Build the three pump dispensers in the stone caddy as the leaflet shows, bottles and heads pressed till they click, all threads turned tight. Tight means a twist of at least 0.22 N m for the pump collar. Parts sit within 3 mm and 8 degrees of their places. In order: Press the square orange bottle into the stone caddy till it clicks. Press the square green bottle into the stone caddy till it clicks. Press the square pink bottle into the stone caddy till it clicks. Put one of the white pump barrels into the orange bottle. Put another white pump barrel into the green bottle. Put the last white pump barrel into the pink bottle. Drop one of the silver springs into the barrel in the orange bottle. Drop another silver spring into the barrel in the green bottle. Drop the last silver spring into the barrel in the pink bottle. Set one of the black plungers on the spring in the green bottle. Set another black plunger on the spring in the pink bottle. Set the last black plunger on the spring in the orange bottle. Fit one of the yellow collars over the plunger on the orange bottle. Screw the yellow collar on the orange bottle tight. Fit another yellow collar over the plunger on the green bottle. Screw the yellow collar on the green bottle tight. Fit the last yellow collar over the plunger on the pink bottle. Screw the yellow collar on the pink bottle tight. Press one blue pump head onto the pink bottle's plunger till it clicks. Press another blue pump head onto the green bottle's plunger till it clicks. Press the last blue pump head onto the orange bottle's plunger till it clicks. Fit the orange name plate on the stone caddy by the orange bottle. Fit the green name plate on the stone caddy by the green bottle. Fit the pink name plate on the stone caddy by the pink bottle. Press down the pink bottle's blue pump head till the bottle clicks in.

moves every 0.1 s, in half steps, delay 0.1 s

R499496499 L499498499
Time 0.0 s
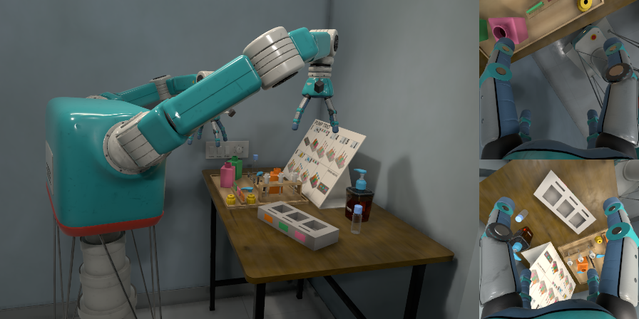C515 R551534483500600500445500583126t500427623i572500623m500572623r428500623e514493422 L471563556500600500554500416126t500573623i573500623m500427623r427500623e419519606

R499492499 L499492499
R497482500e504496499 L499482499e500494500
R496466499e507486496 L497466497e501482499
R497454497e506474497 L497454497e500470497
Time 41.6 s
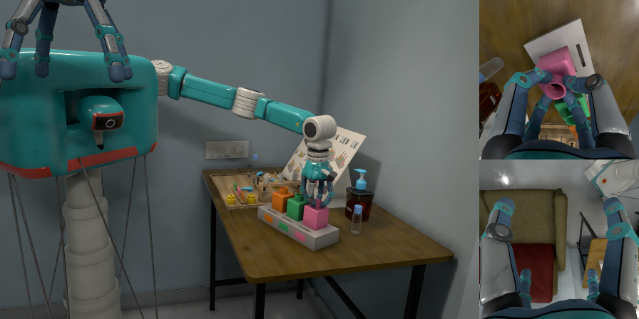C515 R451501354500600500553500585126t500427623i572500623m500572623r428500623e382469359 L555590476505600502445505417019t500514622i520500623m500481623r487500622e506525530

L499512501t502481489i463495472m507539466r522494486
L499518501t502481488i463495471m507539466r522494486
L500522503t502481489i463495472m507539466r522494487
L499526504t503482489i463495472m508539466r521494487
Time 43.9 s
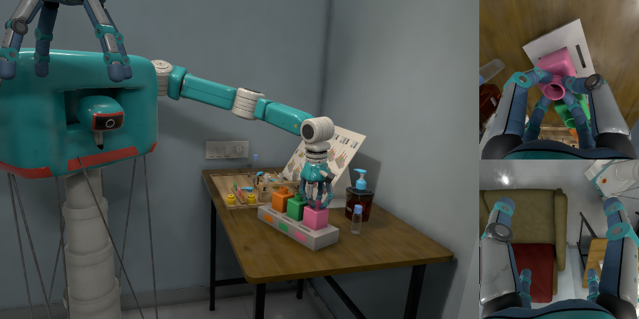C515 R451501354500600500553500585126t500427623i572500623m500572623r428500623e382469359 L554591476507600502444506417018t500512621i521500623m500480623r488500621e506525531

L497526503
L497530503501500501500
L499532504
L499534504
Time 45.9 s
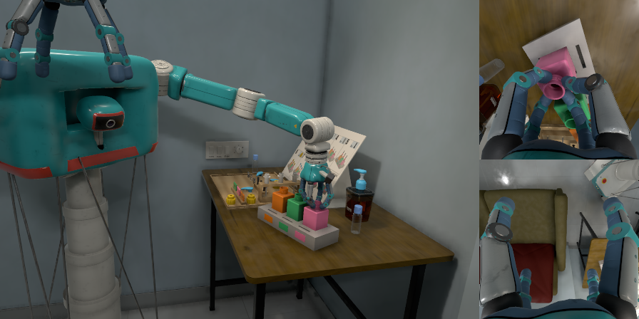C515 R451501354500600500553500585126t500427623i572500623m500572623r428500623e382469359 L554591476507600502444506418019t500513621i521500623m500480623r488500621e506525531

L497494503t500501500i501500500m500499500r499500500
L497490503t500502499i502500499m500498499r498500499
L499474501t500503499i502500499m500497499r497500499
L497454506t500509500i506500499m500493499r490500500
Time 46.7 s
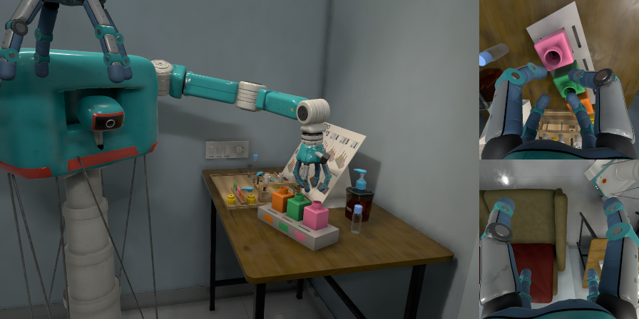C515 R451501354500600500553500585126t500427623i572500623m500572623r428500623e382469359 L550577486507600502444506417040t500526623i529500623m500472623r475500622e508519546

L458486591499500504500i499500500e485494606
L457490592e478494602
L457490592500500503500
L458490591499500504500
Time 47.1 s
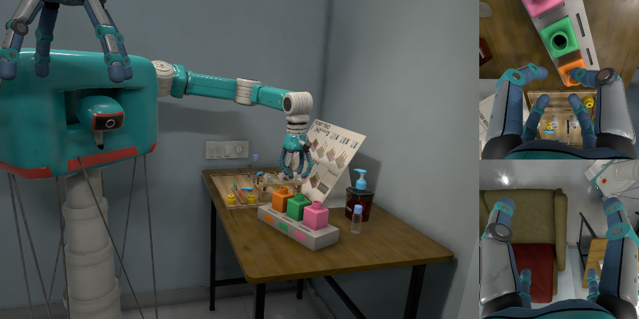C515 R451501354500600500553500585126t500427623i572500623m500572623r428500623e382469359 L541575507505600501444504417042t500527623i528500623m500472623r473500623e503516569

L458490591
L457490592500500503500
L458490591499500504500
L458492591499500504500
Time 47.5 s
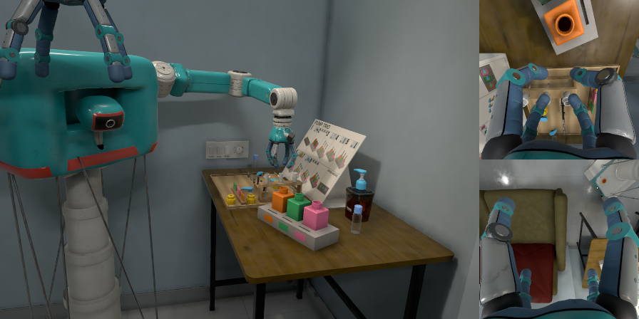C515 R451501354500600500553500585126t500427623i572500623m500572623r428500623e382469359 L532573527502600500444501417042t500527623i528500623m500472623r473500623e494509589

L460500584
L467510574500500503500
L478518551
L489524526
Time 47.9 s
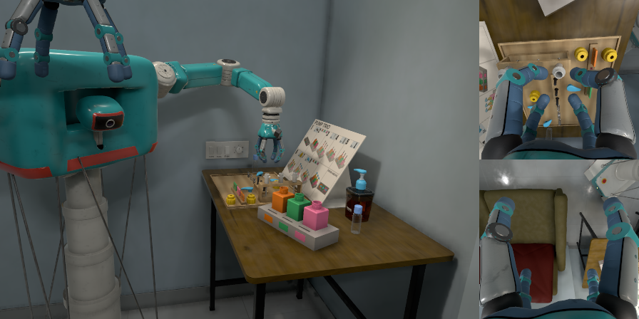C515 R451501354500600500553500585126t500427623i572500623m500572623r428500623e382469359 L525576542500600500444500417042t500527623i528500623m500472623r473500623e484500599

L496516510
hold
L499498501
hold
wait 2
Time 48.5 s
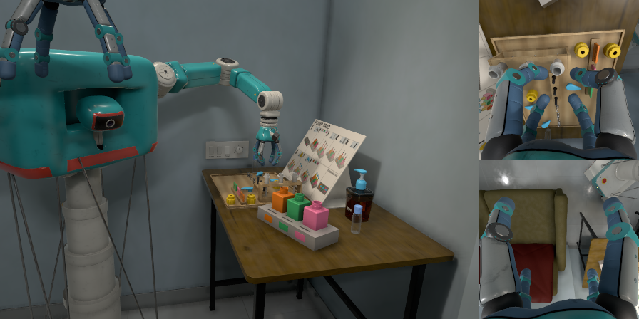C515 R451501354500600500553500585126t500427623i572500623m500572623r428500623e382469359 L525578544500600500444500417042t500527623i528500623m500472623r473500623e484501600

hold
L500498500
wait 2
L501514501t500497500i496500500m500503500r504500500
L503530503t500496500i495500500m500504500r505500500
L503538503i495500500m500504500r505500500
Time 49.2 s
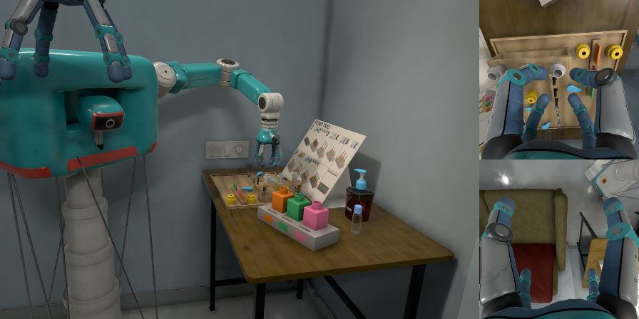C515 R451501354500600500553500585126t500427623i572500623m500572623r428500623e382469359 L525582544500600500444500417037t500525623i525500623m500474623r475500623e485503599

L501540501t500496500i495500500m500504500r505500500
L499532501t500496500i495500500m500504500r505500500
L499522501t500496500i495500500m500504500r505500500
L499510501t500496500i495500500m500504500r505500500
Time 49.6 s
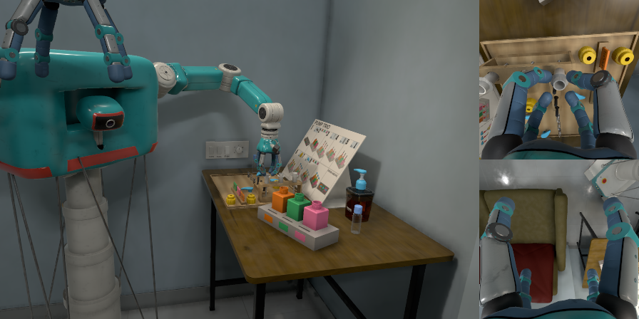C515 R451501354500600500553500585126t500427623i572500623m500572623r428500623e382469359 L525589544500600500444500417028t500520623i520500623m500478623r481500623e486507598

Lt500496500i495500500m500504500r505500500
Lt500496500i495500500m500504500r505500500
Lt500496500i495500500m500504500r505500500
Lt500496500i495500500m500505500r506500500
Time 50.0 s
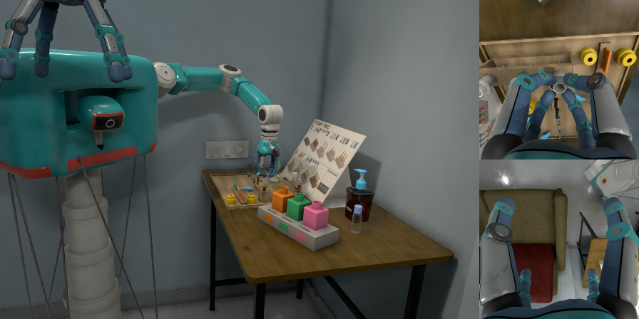C515 R451501354500600500553500585126t500427623i572500623m500572623r428500623e382469359 L525590544500600500444500417019t500515623i515500624m500483623r486500624e486507598

Lt500496500m500505500r504500499
L500498500i499500499m500505500r501500499
Lt500501500m500505500
Lt500496498i491500496m500505497r509500496
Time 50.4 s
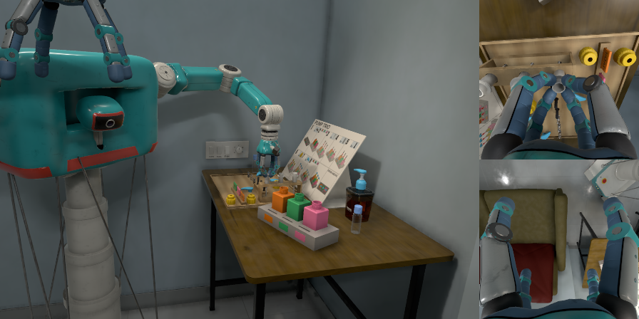C515 R451501354500600500553500585126t500427623i572500623m500572623r428500623e382469359 L525590544500600500444500417014t500514624i514500624m500487624r486500624e486507598

Lt500490494i483500491m500513492r517500491
Lt500484491i476500486m500520487r525500486
Lt500484491i474500484m500520487r526500484
L499494501
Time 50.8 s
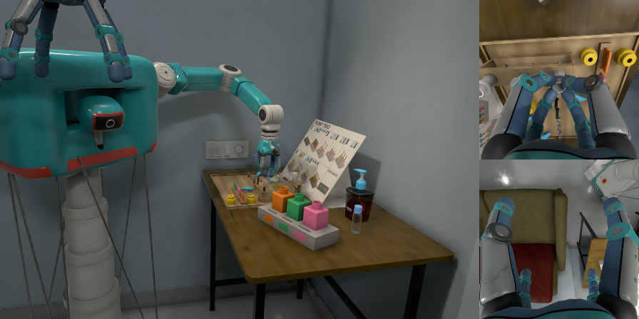C515 R451501354500600500553500585126t500427623i572500623m500572623r428500623e382469359 L525590544500600500444500417011t500512622i512500623m500488622r487500624e486507598

L499476501i477500486r526500483
L499452499
L499424499
L500404497
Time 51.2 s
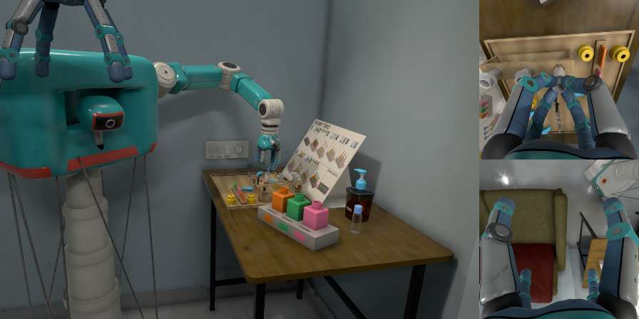C515 R451501354500600500553500585126t500427623i572500623m500572623r428500623e382469359 L526580544500600500444500417011t500512623i512500623m500488622r487500624e485502599

L503400480
L510406459
L516428432
L525448412i478501486r527501482
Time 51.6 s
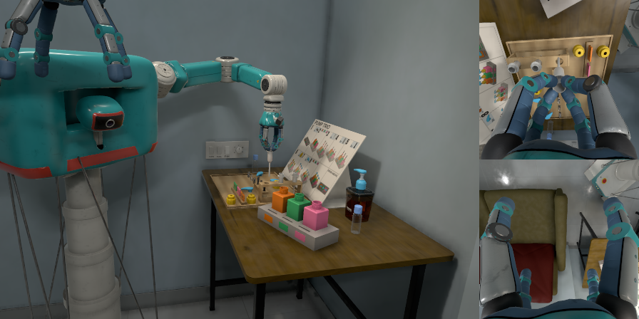C515 R451501354500600500553500585126t500427623i572500623m500572623r428500623e382469359 L528561535500600500444500417011t500512623i512500623m500488622r487500624e488500595

L527460401
L526466399e560526416
L525480404i478501487m499519488r527501482
L525498415
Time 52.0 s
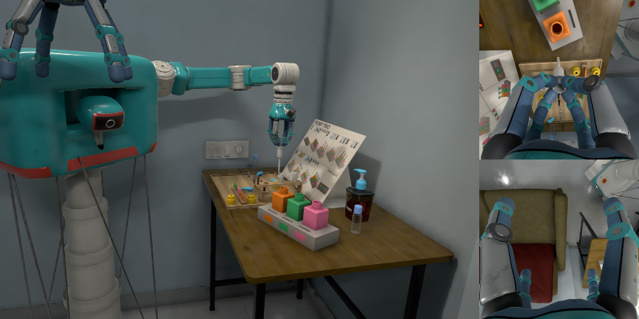C515 R451501354500600500553500585126t500427623i572500623m500572623r428500623e382469359 L534554513500600500444500417011t500512623i512500623m500488622r487500624e501506577

L515520448i478501487m499519488r527501482
L504530479i478501488m499519488r527501482
L500520497i478501488m499519488r527501482
L499504501i478501487m498519488r527501481
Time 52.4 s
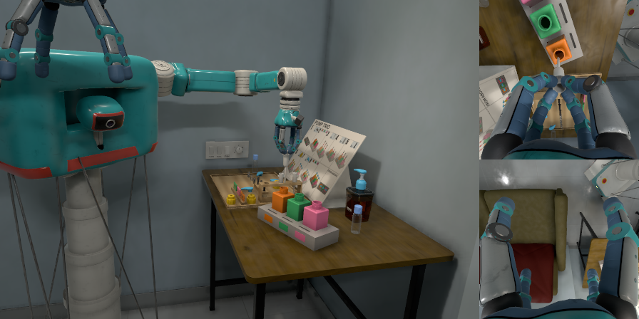C515 R451501354500600500553500585126t500427623i572500623m500572623r428500623e382469359 L536559506500600500444500417011t500512623i512500623m500488622r487500624e504510570

Li478501487m498519488r527501481
Li478501487m498519488r527501481
L499498501i478502487m498519488r527501481
L499500499i478502487m498519488r527501481
L499506499500500503500i478502487m498519488r527502481
